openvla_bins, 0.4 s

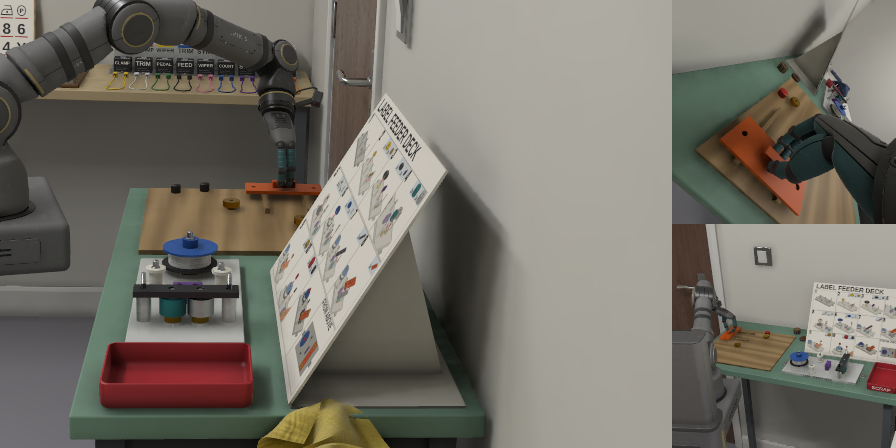R -90 -78 1942, -5 96 29, 12 30 -95, 10, tips 13 28 104, 20 51 105, 5 50 105. Base. Camera 541, 5 -95 -29

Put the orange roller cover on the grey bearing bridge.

128 119 119 128 128 128 0 128 128 128 128 127 128 128 127 128 128 128 128
